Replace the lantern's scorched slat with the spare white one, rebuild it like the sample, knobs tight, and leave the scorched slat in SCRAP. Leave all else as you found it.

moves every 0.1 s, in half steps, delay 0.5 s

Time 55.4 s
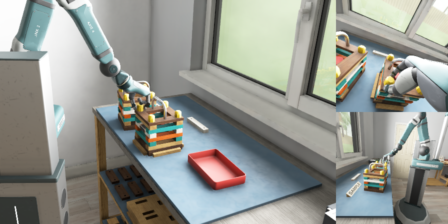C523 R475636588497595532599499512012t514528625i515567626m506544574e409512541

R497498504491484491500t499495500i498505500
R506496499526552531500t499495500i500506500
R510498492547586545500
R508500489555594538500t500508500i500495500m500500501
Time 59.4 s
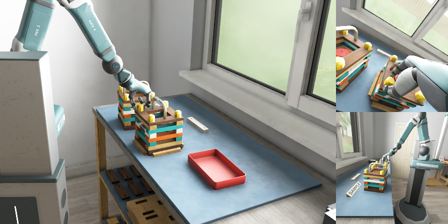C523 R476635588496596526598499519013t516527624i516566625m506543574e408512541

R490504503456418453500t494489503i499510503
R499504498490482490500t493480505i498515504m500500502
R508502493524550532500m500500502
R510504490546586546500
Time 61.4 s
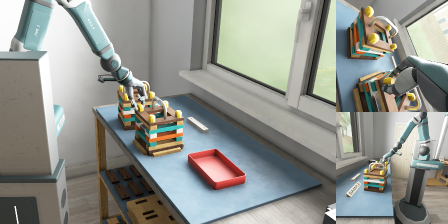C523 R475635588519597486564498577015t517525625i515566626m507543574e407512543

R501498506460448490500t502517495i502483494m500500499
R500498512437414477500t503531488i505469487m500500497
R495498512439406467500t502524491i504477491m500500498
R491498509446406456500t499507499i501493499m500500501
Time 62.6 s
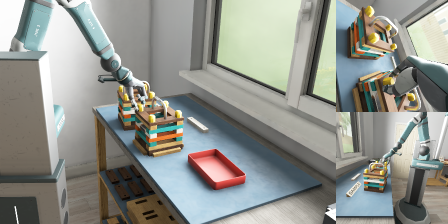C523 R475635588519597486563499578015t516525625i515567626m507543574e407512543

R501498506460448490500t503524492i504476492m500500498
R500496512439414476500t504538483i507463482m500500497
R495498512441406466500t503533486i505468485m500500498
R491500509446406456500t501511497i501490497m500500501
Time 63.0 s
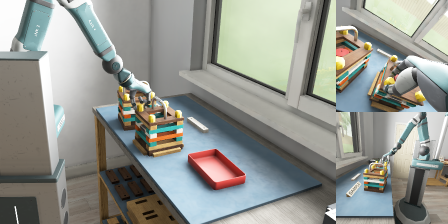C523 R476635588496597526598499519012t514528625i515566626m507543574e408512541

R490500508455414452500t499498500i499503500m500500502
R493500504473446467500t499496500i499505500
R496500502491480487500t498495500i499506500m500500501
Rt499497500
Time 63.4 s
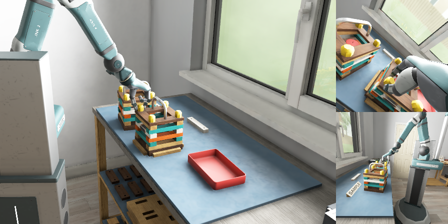C523 R476636588502600500584498554009t516529625i516563625m507543572e408512542

hold
R500500500503506505500
R505498497518538524500
R512496493536572544500
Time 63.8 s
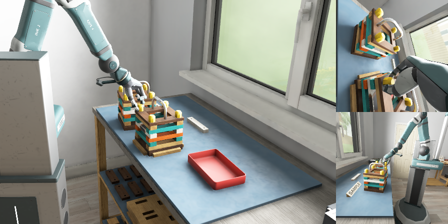C523 R475635588534592482548500588014t516526625i516567625m507543573e407512543

R513496491548590547500
R509498488557596537500t499507500i500494500m499500501
R502502487565594526500i500490500
R499502487560580517500t500507500i500495500
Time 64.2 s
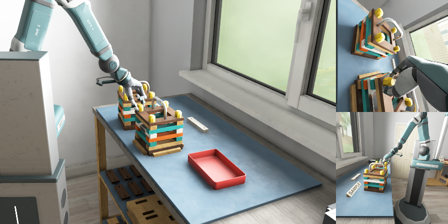C523 R475636588530594483552500586018t516524625i515570625m507543574e407512543

R501500497513516502500t501503499
R502498508460448490500t502518494i502483494m500500498
R500496512437414477500t504532486i506469486m500500497
R497498511439406467500t502530488i505472488m500500498
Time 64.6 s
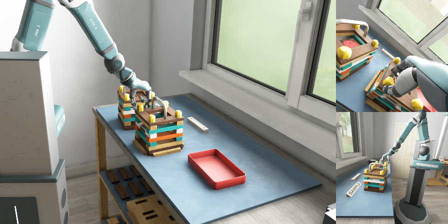C523 R476635588496599514594499534014t515526625i515567626m506543574e408512541

R491498509446404456500t500509498i502491498m500500501
R490498508457418455500t498497501i500503501m500500502
R499498503492484490500t498495501i498505501
R506496499526552531500t498494500i499507500
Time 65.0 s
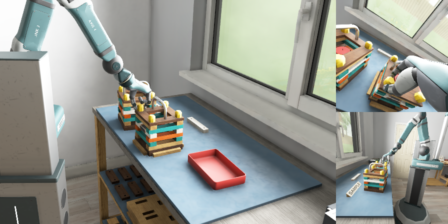C523 R476636588497599511593499537010t516528625i515564625m506543573e408512541

R510498492547586545500
R508500489555594538500t499509499i500493499
R502502487563594527500t500509499i500494499
R499502487561580516500i500494500
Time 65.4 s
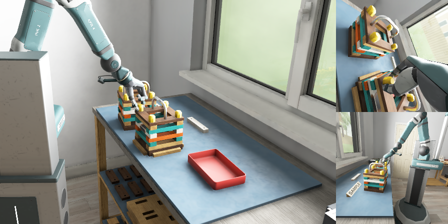C523 R476635588527595483555499583012t517527625i516565626m506543574e407512543

R501500497513516502500t501509498i501493498
R502498508458448491500t503524492i504477492m500500498
R501496513437414477500t505537483i507464482m500500497
R495496512441406466500t503533486i505469486m500500498
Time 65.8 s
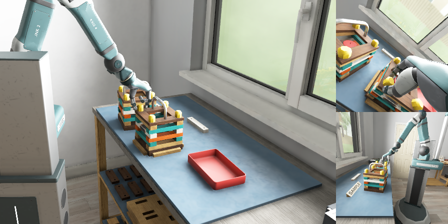C523 R476635588496599513594499535014t515526625i515567626m506543574e408512542

R491498509446404456500t501511497i501490497m500500501
R490498508457418455500t499498500i499503500m500500502
R499498503492484490500t499496500i499505500
R506496499526552531500t499495500i500505500m500500501
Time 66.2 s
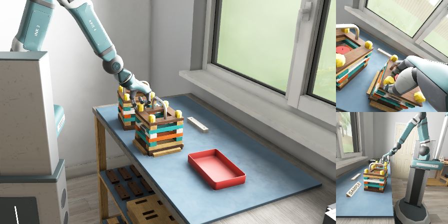C523 R476636588497599511593499537010t515529625i516564625m506543573e408512541

R511496494547586545500t499497500
R509500491556594540500t500503500i500495501m500500501
R502502487564594529500t500508499i500497500
R499502485561580516500t502521494i502484495m500500498
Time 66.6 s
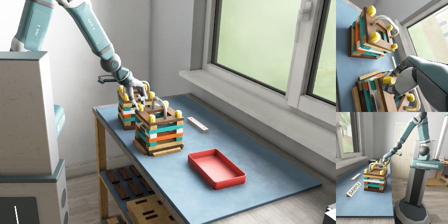C523 R476635588527595483555499583012t516527625i515566625m506543573e407512543

R500500496513516502500t503534487i504472487m500500497
R504498507458448491500t506541480i506463480m500500497
R502494512437414477500m500500497
R496494514441404466500t507529488i495471486
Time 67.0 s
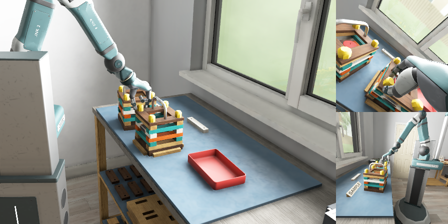C523 R476635588496599513594499535015t515525625i516567626m506543574e408512542

R491498509445404455500t504511497i501491497m500500501
R491500505456418453500t501500500i506501501
R499498503491482491500
R506496499524552532500
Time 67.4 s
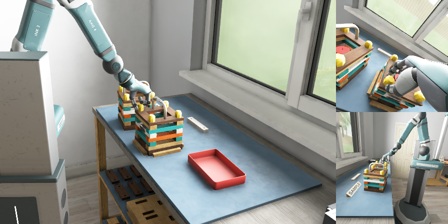C523 R476636588496599511593499537007t511531623i522563624m506543571e409512541

R511496494547586545500
R509498491556596540500t503502500i496502500m500500503
R503500489564596529500t503503500i491499500
R502502487561582516500t504519495i493490496m500500501
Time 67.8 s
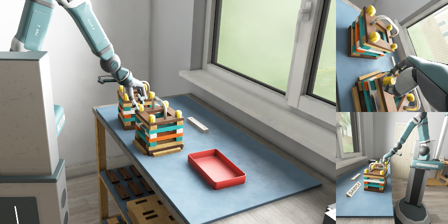C523 R475636588527595484555499583011t514528624i523565625m506543571e407512543

R502502495513516502500t505534487i499474489m500500497
R501500506458448491500t505536485i503472487
R501496511437414477500i505472487m500500497
R497496511439404467500t502528490i504477491m500500498
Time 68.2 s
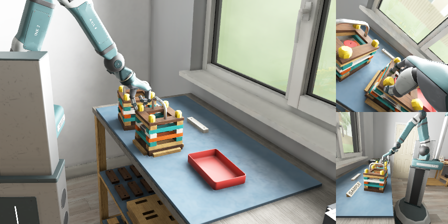C523 R476635588496599513594499535013t513527625i522565625m506543573e408512542

R494498510444404456500t500509498i500492498m500500501
R492500507456418453500t499499500i500501500
R499498503490482490500t499497500i499504500
R508496498525550529500
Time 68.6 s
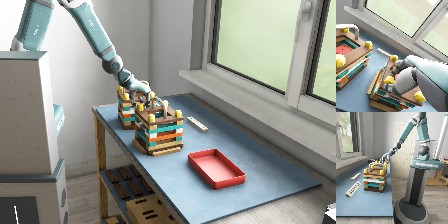C523 R476636588497599512593499537009t515530624i517564624m506543571e408512541

R511496494546586543500
R507498492555594538500t499503500i499497501m500500502
R502502487564594529500t500510498i500496500
R501502486560580517500t502526492i503481494m500500499
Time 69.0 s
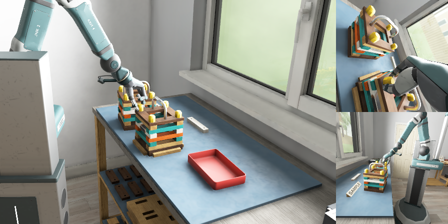C523 R475636588527595484556499583011t517528625i516566625m506543572e407512543

R501500497513516502500t505538483i506468485m500500497
R502496508460448490500t506541479i506464481
R502494512437414477500t506541480i506464481m500500497
R498496513439404467500t505532487i505472488
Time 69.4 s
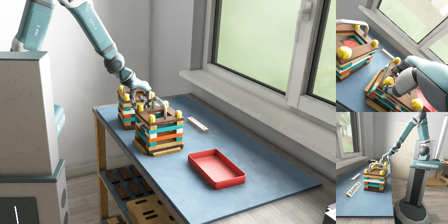C523 R476635588496599513594499535014t515526625i515567625m506543573e408512542

R492498511445404455500t501511497i500490497m500500501
R489500508452410451500t500499500i500501500
R494498506470444466500t498497499i500503500
R497498504490478485500t498498499
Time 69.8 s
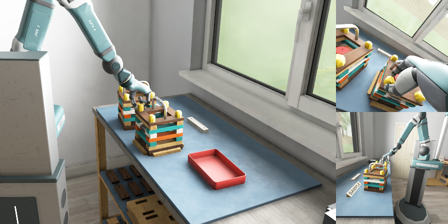C523 R476636588497599512593499537008t514531624i516565624m506543570e408512541

hold
hold
R506498499519538526500t499502500i500499500
R511496496538576548500
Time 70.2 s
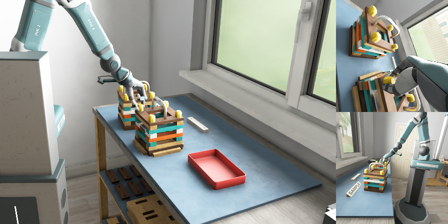C523 R475636588530594482551500586011t516528625i515566625m506543571e407512543

R511496492551592547500t500503500
R508498489557596537500t501500500i500498501m500500503
R502502487564594529500t502507499i500497500
R502502487560578517500t504523493i503481494m500501500
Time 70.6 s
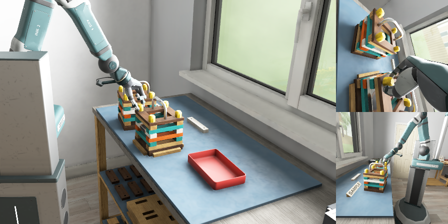C523 R475635588532593482550499587015t514526624i515567624m506543571e407512543

R502500495513516502500t505537485i506467485m500500497
R501498506460448490500t506539481i507464481
R500496512437414477500t505540481i507463481m500500497
R497496511439404467500t503531487i505471487m500500498
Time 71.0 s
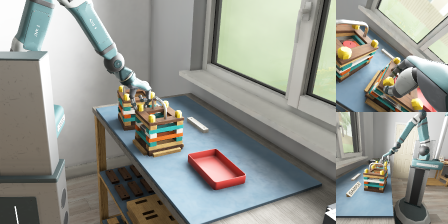C523 R476635588496599514594499534014t514526624i515567625m506543572e408512541

R491498509445404455500t500511497i502490497m500500501
R490498508457418455500t499499500i499501500
R497496504491482491500t499497500i498503500
R506496499526552531500
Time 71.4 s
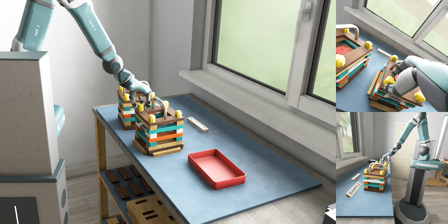C523 R476636588497599512593499537009t515530624i515564624m507543570e408512541

R511496494547586545500
R509498491555594538500t501508499i501496500m500500503
R502502487563594527500t503525493i503480494m500500501
R501504486560580517500t505538484i506467485m500500498
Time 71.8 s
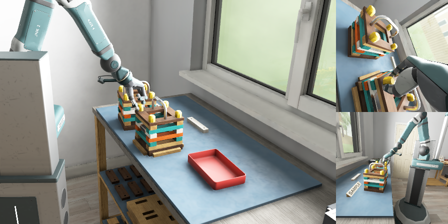C523 R475635588527595483555499583012t516528624i516566625m507543571e407512543

R503500496513516502500t505541481i506463481
R503498505460448490500t506541480i507463480m500500497
R500496509437414477500i507464481m500500497
R497496511439404467500t503532487i505472488
